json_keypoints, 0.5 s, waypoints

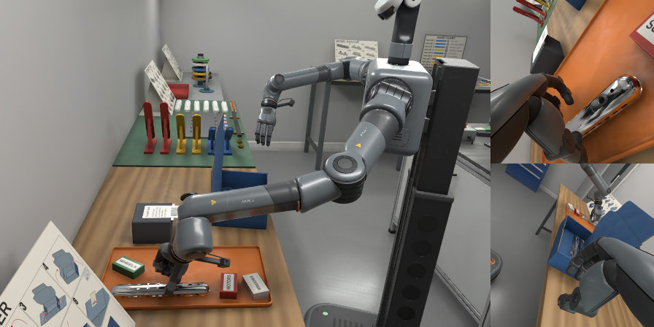R 472 -214 153, 0 14 -99, -3 99 14, 35, tips 17 21 124, 26 72 125, 6 72 124, -15 72 121. L 544 588 31, 33 16 -93, -48 88 -1, 28, tips 18 -16 107, 27 -77 109, 6 -44 74, -13 -40 66. Base. Camera 173 1364 693, 22 -90 -37, -97 -26 5
{"right": {"points": [471.5, -231.0, 271.9, 472.5, -240.8, 149.3, 470.8, -186.8, 157.1], "thumb": [17.3, 21.0, 123.7], "index": [25.8, 71.8, 124.9], "middle": [5.6, 72.1, 124.4], "ring": [-14.8, 71.8, 120.7]}, "left": {"points": [505.0, 568.5, 142.3, 532.7, 609.2, 30.2, 555.5, 567.2, 30.8], "thumb": [17.6, -16.0, 107.5], "index": [26.7, -76.9, 109.2], "middle": [5.6, -43.5, 74.5], "ring": [-13.1, -40.1, 66.3]}, "base": [0.0, 0.0, 0.000]}

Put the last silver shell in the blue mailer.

{"right": {"points": [471.0, -231.3, 272.0, 472.1, -241.2, 149.3, 470.5, -187.2, 157.1], "thumb": [17.3, 21.1, 123.7], "index": [26.1, 72.5, 124.9], "ring": [-14.8, 72.3, 120.8]}, "left": {"points": [517.6, 574.1, 105.9, 545.2, 615.6, -5.8, 568.2, 573.4, -5.5], "thumb": [17.5, -16.1, 107.3], "index": [27.0, -76.6, 109.3], "middle": [5.6, -43.4, 74.9], "ring": [-13.2, -40.0, 66.4]}}
